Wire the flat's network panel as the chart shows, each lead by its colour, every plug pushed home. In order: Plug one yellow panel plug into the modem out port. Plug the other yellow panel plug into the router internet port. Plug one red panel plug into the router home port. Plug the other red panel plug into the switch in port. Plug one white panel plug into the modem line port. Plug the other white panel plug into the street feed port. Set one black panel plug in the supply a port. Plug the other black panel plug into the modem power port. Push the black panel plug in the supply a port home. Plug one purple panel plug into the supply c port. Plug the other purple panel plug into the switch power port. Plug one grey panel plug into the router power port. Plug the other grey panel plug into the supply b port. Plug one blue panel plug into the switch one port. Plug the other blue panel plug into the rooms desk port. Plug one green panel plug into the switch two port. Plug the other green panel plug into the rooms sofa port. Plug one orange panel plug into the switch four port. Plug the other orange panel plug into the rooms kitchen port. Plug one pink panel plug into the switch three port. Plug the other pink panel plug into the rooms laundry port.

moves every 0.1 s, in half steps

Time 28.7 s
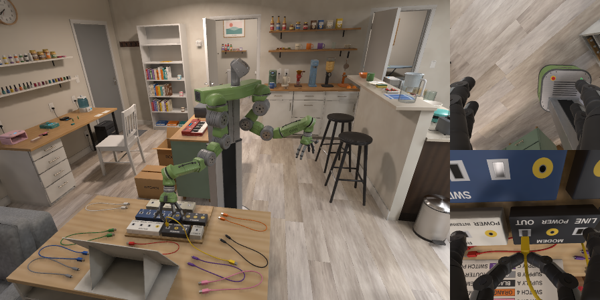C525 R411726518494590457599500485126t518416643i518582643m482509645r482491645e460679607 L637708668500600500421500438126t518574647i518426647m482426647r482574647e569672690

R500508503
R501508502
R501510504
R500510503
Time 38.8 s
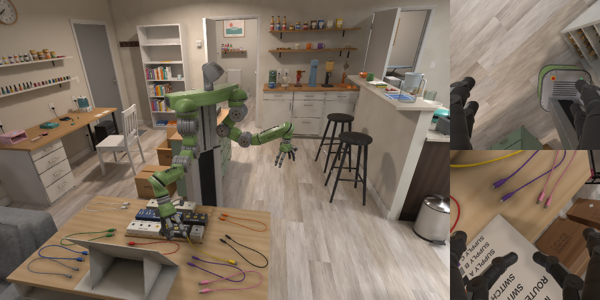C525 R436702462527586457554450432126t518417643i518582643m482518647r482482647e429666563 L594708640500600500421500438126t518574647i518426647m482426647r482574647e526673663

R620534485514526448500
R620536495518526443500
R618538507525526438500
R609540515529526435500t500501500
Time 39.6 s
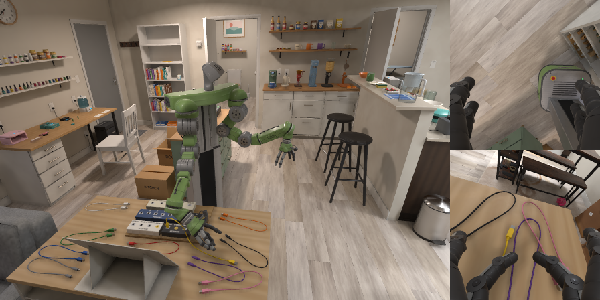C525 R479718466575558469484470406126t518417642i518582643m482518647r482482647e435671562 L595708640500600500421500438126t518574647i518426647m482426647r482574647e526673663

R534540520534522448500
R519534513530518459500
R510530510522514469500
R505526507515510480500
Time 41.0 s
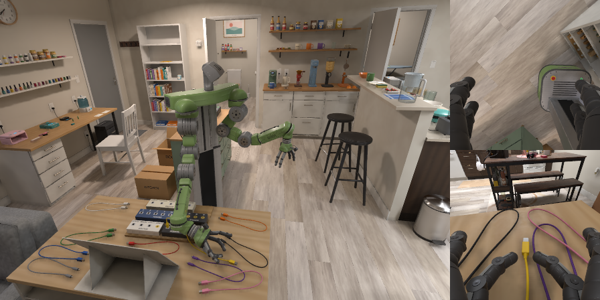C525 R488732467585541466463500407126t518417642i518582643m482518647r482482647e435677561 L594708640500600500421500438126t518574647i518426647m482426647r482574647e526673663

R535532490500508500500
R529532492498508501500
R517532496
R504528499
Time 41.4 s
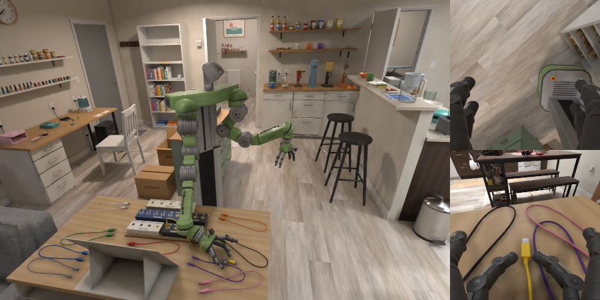C525 R493739466583541463459499409126t518417642i518582643m482518647r482482647e438680559 L595708640500600500421500438126t518574647i518426647m482426647r482574647e526673663

R500522503
R500516503
R500508503e500514500 Le502498499
R500504503
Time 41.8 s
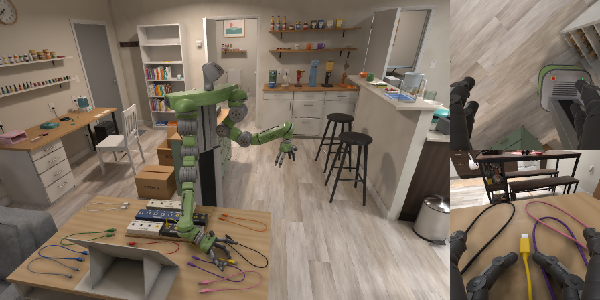C525 R493741465583541462459499409126t518417642i518582643m482518647r482482647e438681558 L595708640500600500421500438126t518574647i518426647m482426647r482574647e526672663

hold
hold
R500506503
R500510503
hold
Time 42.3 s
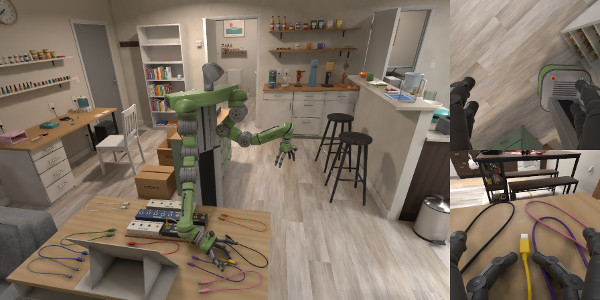C525 R493741465583541462459499409126t518417642i518582643m482517646r482482647e438682558 L595708640500600500421500438126t518574647i518426647m482426647r482574647e526672663

hold
hold
Rm500491501r500509500
Rm500487498r500514497
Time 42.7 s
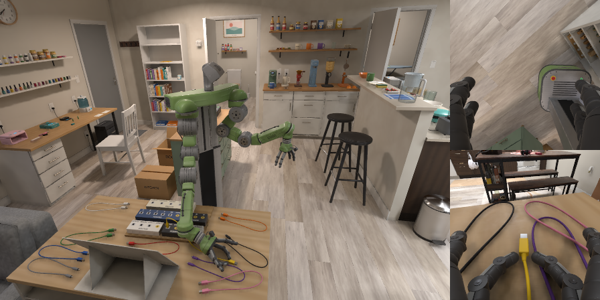C525 R492741465583541462459498409126t518417642i518582643m482515647r482486647e438682558 L595708640500600500421500438126t518574647i518426647m482426647r482574647e526672663

hold
Rr500507498
Rt500499500m500489496r500503499
Rm500483493r500505498
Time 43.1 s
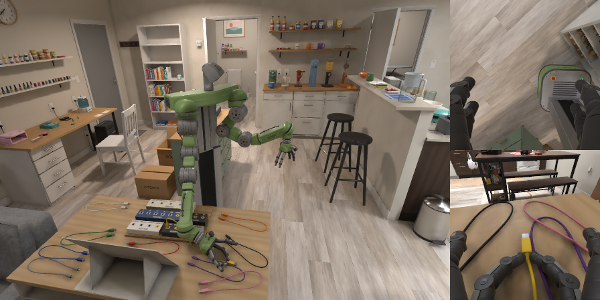C525 R492741465583541462459498409126t518417642i518582643m482513647r482493645e438682558 L594708640500600500421500438126t518574647i518426647m482426647r482574647e526672663

Rr500508497
Rr500510497
Rr500512495
Rr500514494
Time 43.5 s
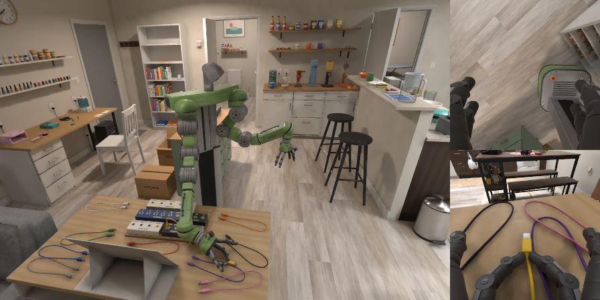C525 R492741465583541462459498409126t518416642i518582643m482512647r482494646e438682558 L594708640500600500421500438126t518574647i518426647m482426647r482574647e526672663

Rr500516492
hold
Rm500490496r500509492
Rm500481490r500510492
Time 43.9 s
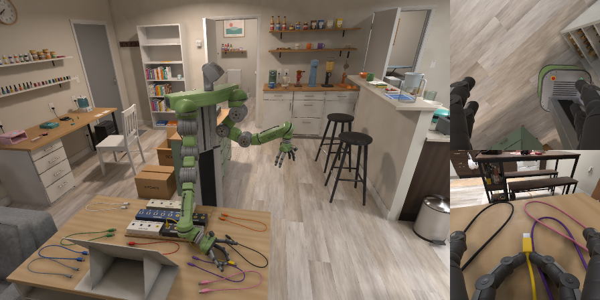C525 R492741465583541462459498409126t518416642i518582643m482513647r482494644e438682558 L594708640500600500421500438126t518574647i518426647m482426647r482574647e526672663

hold
Rm500482490r500506496
Rr500507496
Rr500507495
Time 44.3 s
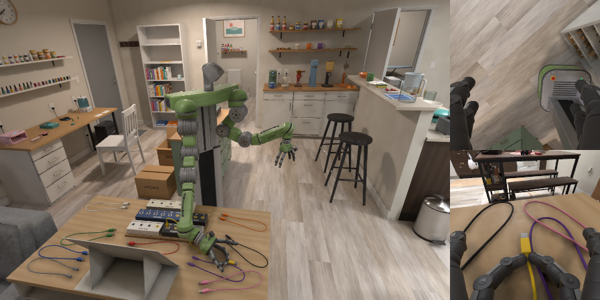C525 R492741465583541462459498409126t518416642i518582643m482511645r482495642e438682558 L595708640500600500421500438126t518574647i518426647m482426647r482574647e526672663

hold
hold
hold
hold
R501494509
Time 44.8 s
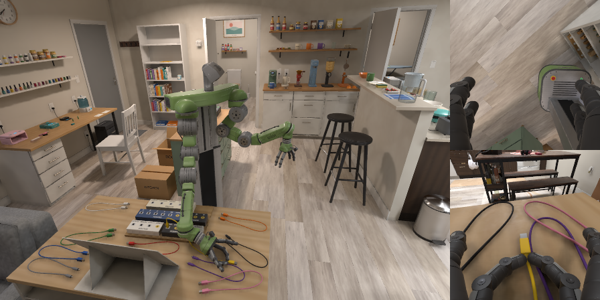C525 R492741465583541462459498409126t518416642i518582643m482511645r482495641e438682558 L595708640500600500421500438126t518574647i518426647m482426647r482574647e526672663

R501478509
R499464506
R500460503
R500474503
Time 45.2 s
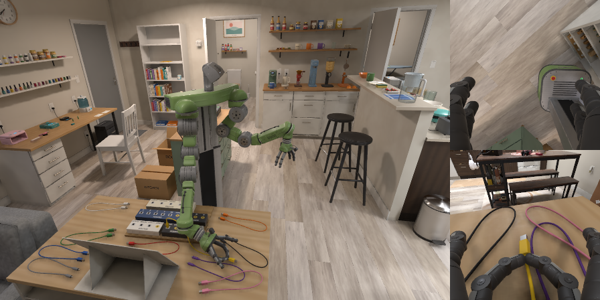C525 R493736466583541462459499409126t518416642i518582643m482506643r482494642e438681561 L595708640500600500421500438126t518574647i518426647m482426647r482574647e526672663

hold
hold
hold
hold
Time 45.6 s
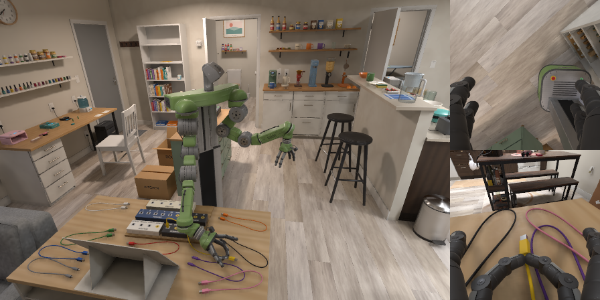C525 R493735466583541463459499409126t518416642i518582643m482506643r482494642e438681561 L595708640500600500421500438126t518574647i518426647m482426647r482574647e526672663

hold
R498494501e499494496 L500496503e500496500
R498482501e499484496 L500482503e500484500
R500464503e500474500 L498466501e502470499
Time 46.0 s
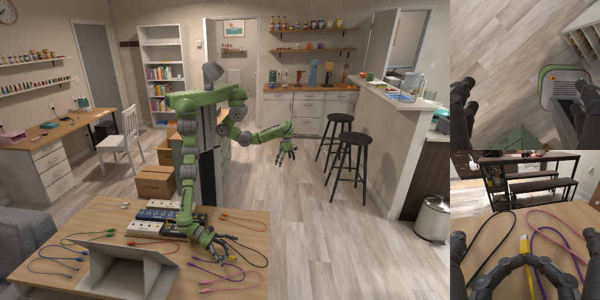C525 R493733466583541463459499409126t518416642i518582643m482506643r482494642e438679561 L595706640500600500421500438126t518574647i518426647m482426647r482574647e526671663

R500456503e500468503 L498456501e502460499
R500454503e500462500 L500456503e502458499
R500456503e500458497 L500456503e502456499
R500456503e500456497 L500456503e502458499
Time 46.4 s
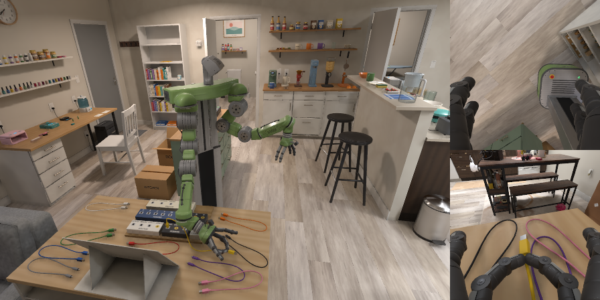C525 R493723466583541463459499409126t518416642i518582643m482506643r482493642e438672562 L594696640500600500421500438126t518574647i518426647m482426647r482574647e526662663

R500454503e500456497 L500456503e502456499
R498454501e500456497 L500456503e502456499
R498458501e499456496 L498460501e500460500
R500472503e500464493 L498474501e499472498
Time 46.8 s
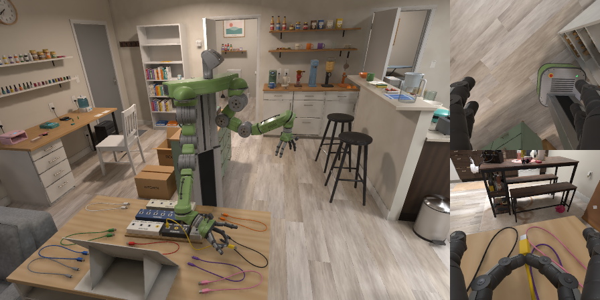C525 R492715466583541463459499409126t518416642i518582643m482506643r482493642e438663561 L594688640500600500421500438126t518574647i518426647m482426647r482574647e526653663

Re500480493 Le500488500
hold
hold
hold
L500498503
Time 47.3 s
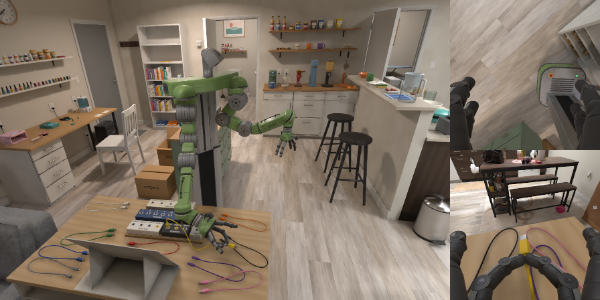C525 R493714466583541463459499409126t518416642i518582643m482506643r482493642e438660561 L595688640500600500421500438126t518574647i518426647m482426647r482574647e526652663

R498492501
R498476501498500501500
R498460501492496506500
R498454504477492516500
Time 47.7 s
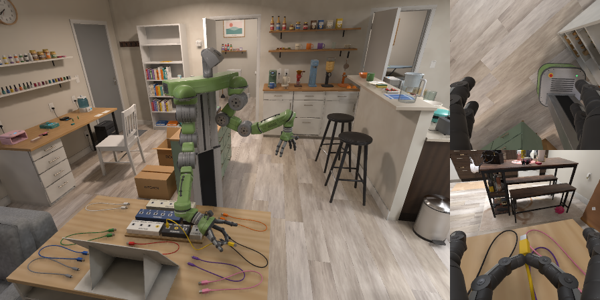C525 R492710466583542462460497408126t518416642i518582643m482506643r482493642e438659562 L595687640500600500421500438126t518574647i518426647m482426647r482574647e526652663

R496452505464490526500
R492448503454486533500
R488442501451484538500
R483446497449482542500
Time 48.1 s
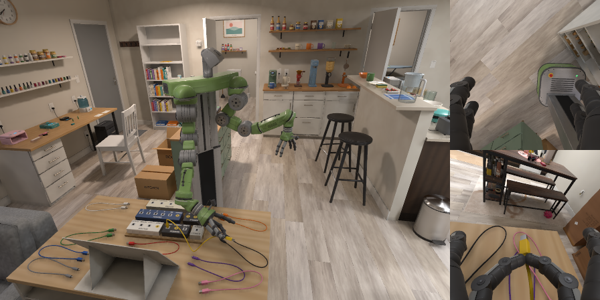C525 R491700466577547457473462411126t518416642i518582643m482506643r482493642e438659569 L595687640500600500421500438126t518574647i518426647m482426647r482574647e526652663

R479450495450482543500
R474454494453480544500
R467458494454480545500
R461460494455480547500
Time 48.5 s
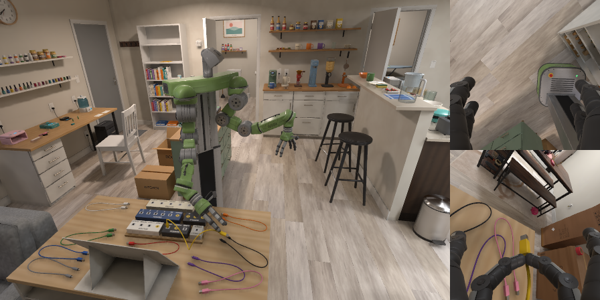C525 R485691464568553449502430429126t518416642i518582643m482506643r482493642e438659573 L595687640500600500421500438126t518574647i518426647m482426647r482574647e526652663

R457464494457478546500
R449466494458478547500
R443470496461478548500
R437472498463476551500
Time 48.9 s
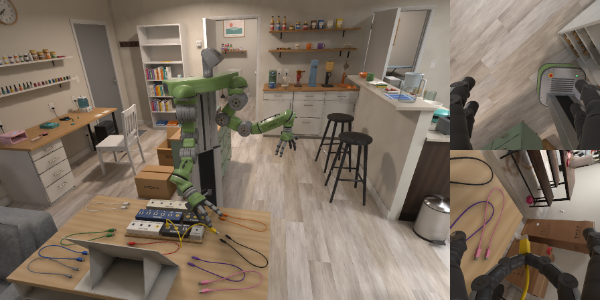C525 R475685462557558442537418456126t518416642i518582643m482506643r482493642e437659575 L595687640500600500421500438126t518574647i518426647m482426647r482574647e526652663

R431476500466474552500
R424478503467472553500
R418480509470470554500
R412482514475468555500
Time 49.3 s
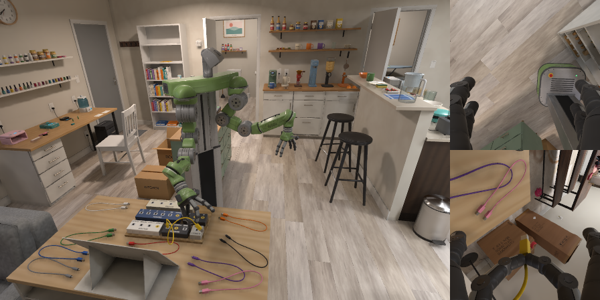C525 R460680463547562438572432486126t518416642i518582643m482506643r482493642e435660576 L595687640500600500421500438126t518574647i518426647m482426647r482574647e526652663

R406484520478466555500
R399486528481462553500
R396490537486458552500
R392492545492454550500
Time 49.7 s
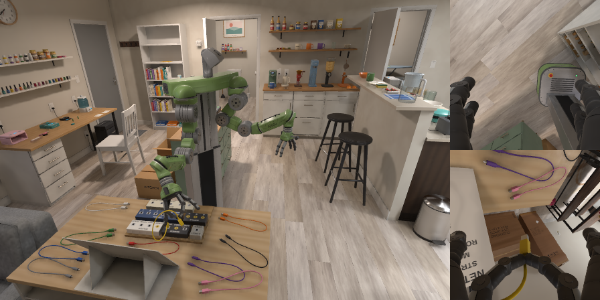C525 R439678468539570440592463516126t518416642i518582643m482506643r482493642e430659577 L595687640500600500421500438126t518574647i518426647m482426647r482574647e526652663

R388496553497452547500
R388502560500448542500
R390506566504444539500
R396510572507442534500
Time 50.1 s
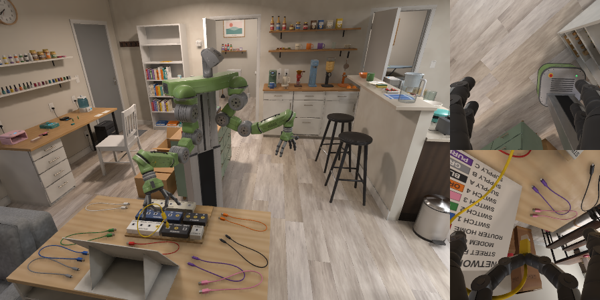C525 R416679480535580452586492550126t518416642i518582643m482506643r482493642e423656576 L595687640500600500421500438126t518574647i518426647m482426647r482574647e526652663

R400514574510438527500
R406520575514436522500
R413526574514434517500
R422532570517434510500e454456477
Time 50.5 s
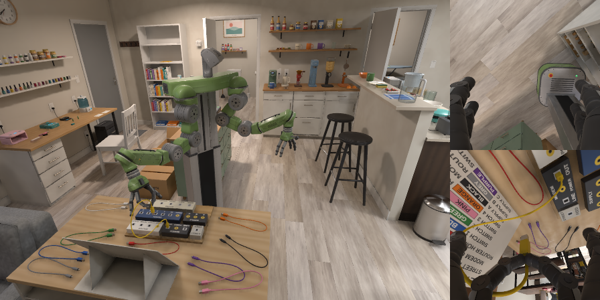C525 R397683495538589474557499582126t518416642i518582643m482506643r482493642e414650572 L594687640500600500421500438126t518574647i518426647m482426647r482574647e526652663

R431538569516436506500
R439544566514438500500
R446558566513448498500
R453574568507470500500
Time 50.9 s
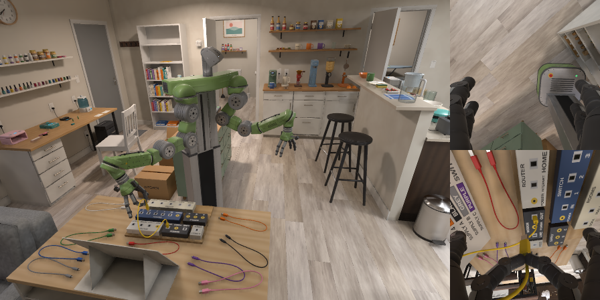C525 R384693509543590501517491598126t518416642i518582643m482506643r482493642e405644568 L594687640500600500421500438126t518574647i518426647m482426647r482574647e526652663

R462590564503490500500
R478600545
R489594523
R499582508
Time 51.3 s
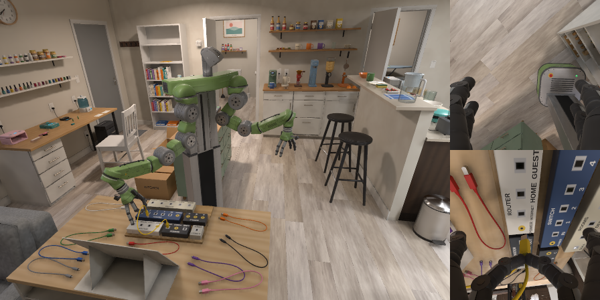C525 R378712518543590505512489599126t518416642i518582643m482506643r482493642e404657571 L594687640500600500421500438126t518574647i518426647m482426647r482574647e526652663

R500564503
R503546500
R501530502
hold
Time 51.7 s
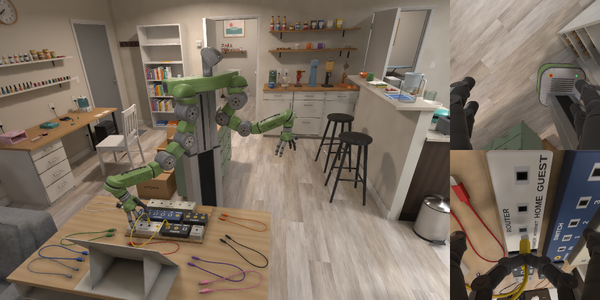C525 R378723518543590505512489599126t518416642i518582643m482506643r482493642e404664571 L594687640500600500421500438126t518574647i518426647m482426647r482574647e526652663

R500502503
hold
hold
hold
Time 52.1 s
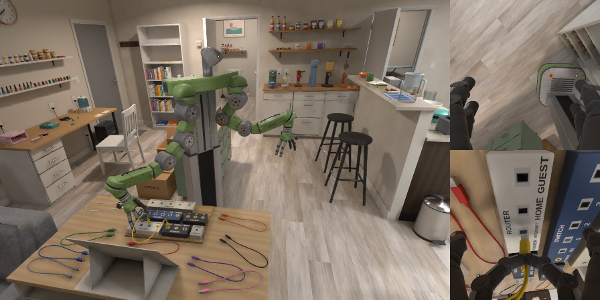C525 R378724518542590504513489599126t518416642i518582643m482506643r482493642e404664571 L594687640500600500421500438126t518574647i518426647m482426647r482574647e526652663

hold
hold
hold
hold
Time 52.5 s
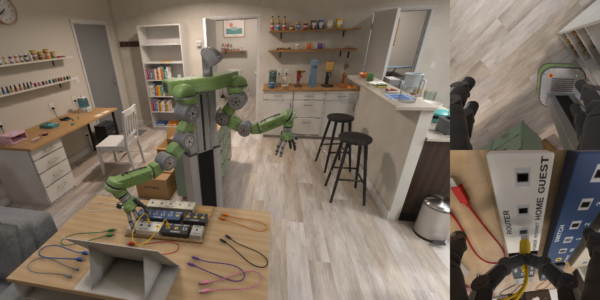C525 R378724518542590504513489599126t518416642i518582643m482506643r482493642e404664571 L594687640500600500421500438126t518574647i518426647m482426647r482574647e526652663

hold
hold
hold
hold
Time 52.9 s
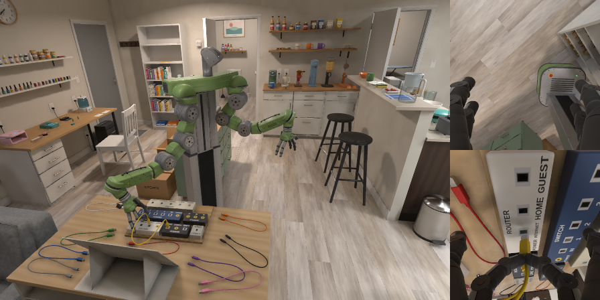C525 R378724518542590504513489599126t518416642i518582643m482506643r482493642e404664571 L594687640500600500421500438126t518574647i518426647m482426647r482574647e526652663

hold
hold
hold
R501498504498504501500
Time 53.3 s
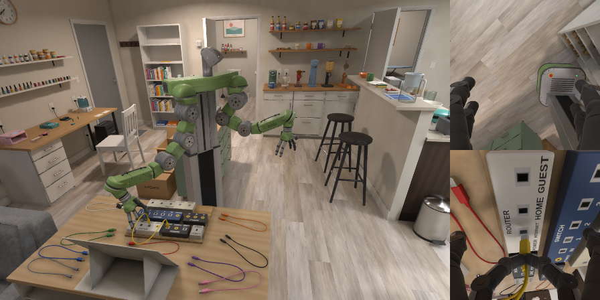C525 R378724518542590504513489599126t518416642i518582643m482506643r482493642e404664571 L594687640500600500421500438126t518574647i518426647m482426647r482574647e526652663

R501498504498508501500
R500498507497514502500
R500496510495520503500
R502496513495526506500
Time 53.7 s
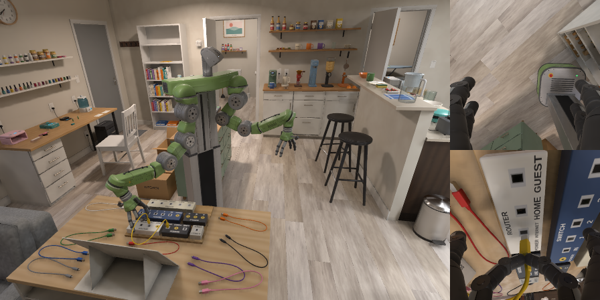C525 R378724519541591498522492597126t518416642i518582643m482506643r482493642e406666575 L594687640500600500421500438126t518574647i518426647m482426647r482574647e526652663

R502496513495528506500
R504498512495530506500
R503498510493530505500
R503498510495526503500
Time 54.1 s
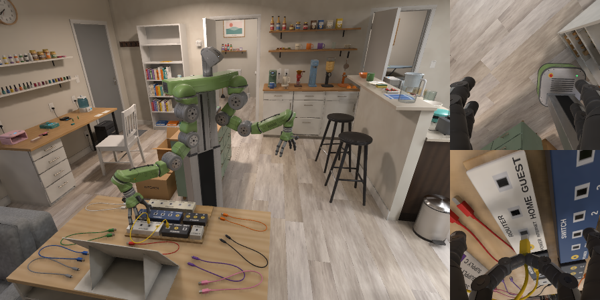C525 R378723521535593487542497591126t518416642i518582643m482506643r482493642e411670582 L594687640500600500421500438126t518574647i518426647m482426647r482574647e526652663

R501498509495522503500
R502500506498518504500
R502498506498512501500
R502498503498506501500
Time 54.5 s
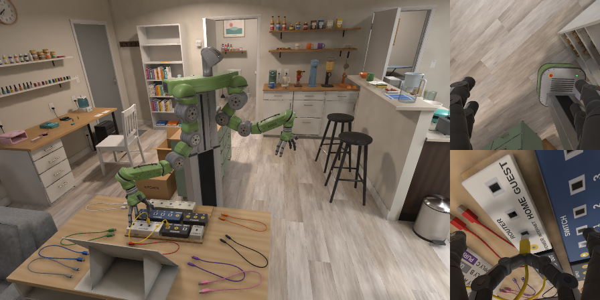C525 R378723521531593480554500584126t518416642i518582643m482506643r482493642e415672586 L594687640500600500421500438126t518574647i518426647m482426647r482574647e526652663

hold
hold
hold
R497500502499500498500
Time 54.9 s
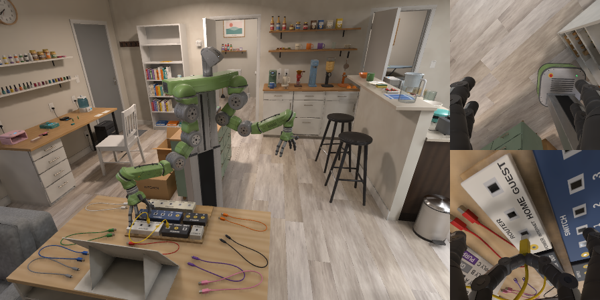C525 R378723522531593480554500584126t518416642i518582643m482506643r482493642e415672586 L594687640500600500421500438126t518574647i518426647m482426647r482574647e526652663

R497504502497502495500
R497506502
R500506503
R500506503
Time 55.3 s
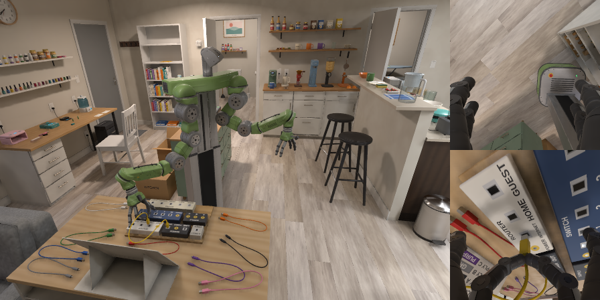C525 R378725522533592478555500583126t518416642i518582643m482506643r482493642e415673586 L594687640500600500421500438126t518574647i518426647m482426647r482574647e526652663

R500506503
R500506503
R501506502498500501500
R501506502
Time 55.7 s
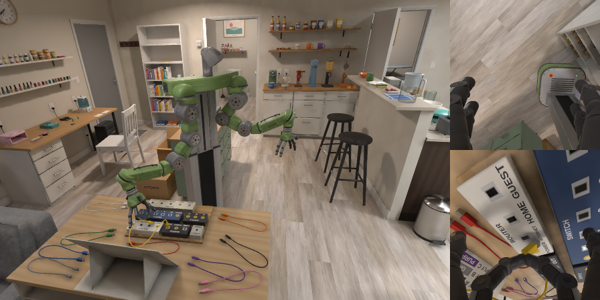C525 R378726522532592478555501583126t518416642i518582643m482504642r482494641e415673587 L594687640500600500421500438126t518574647i518426647m482426647r482574647e526652663

R501506502
hold
hold
hold
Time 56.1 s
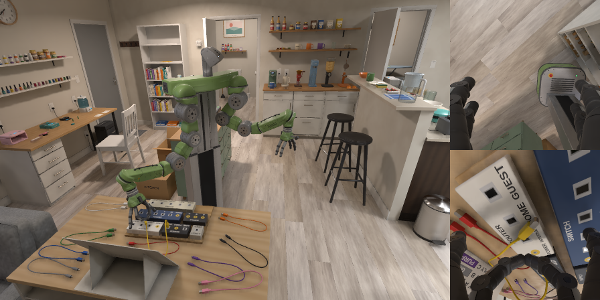C525 R378727522532592478555501583126t518416642i518582643m482504642r482493641e415674587 L594687640500600500421500438126t518574647i518426647m482426647r482574647e526652663

hold
hold
hold
hold
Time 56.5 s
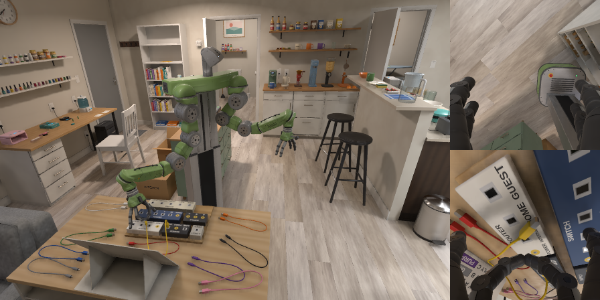C525 R378727522532592478555501583126t518416642i518582643m482504642r482493641e415674587 L594687640500600500421500438126t518574647i518426647m482426647r482574647e526652663

hold
hold
Rm500512505r500489505
Rm500513505
Rm500512504
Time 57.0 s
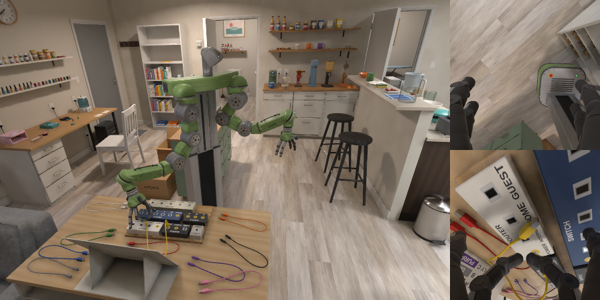C525 R378727522532592478555501583126t518416642i518582643m482512646r482487645e415674587 L594687640500600500421500438126t518574647i518426647m482426647r482574647e526652663

Rm500506501
hold
hold
hold
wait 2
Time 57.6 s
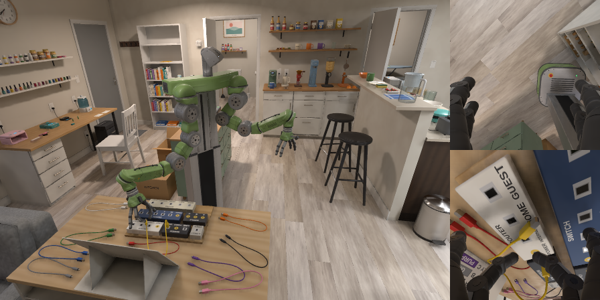C525 R378727522532592478555501583126t518416643i518582643m482518647r482483646e415674587 L594687640500600500421500438126t518574647i518426647m482426647r482574647e526652663

R493482505
R487464509
R480440517
R474424521
